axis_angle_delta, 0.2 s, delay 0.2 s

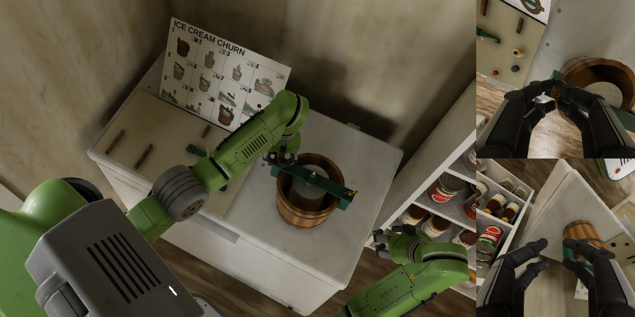R 573 -244 276, 27 36 -89, -80 60 0, 22, tips 18 -19 147, 18 19 147, -18 19 147, -18 -19 147. L 580 110 232, -1 0 -100, 62 -79 -1, 0, tips 19 4 145, 18 -9 146, -18 -4 145, -18 9 146. Base. Camera 97 -167 1370, 32 29 -90, 66 -75 0

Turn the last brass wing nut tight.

right position: 0.0 0.0 0.0; rotation: -0.50 -0.86 -0.01 0.1; gripper: 2.2; thumb: 0.0 0.0 0.0; index: 0.0 0.0 0.0; middle: 0.0 0.0 0.0; ring: 0.0 0.0 0.0
left position: 0.1 0.0 0.3; rotation: -0.01 -0.01 -1.00 34.3; thumb: 0.0 0.1 0.0; index: 0.0 0.0 0.0; middle: 0.0 0.0 0.0; ring: 0.0 0.0 0.0
base: 0.0 0.0 0.0
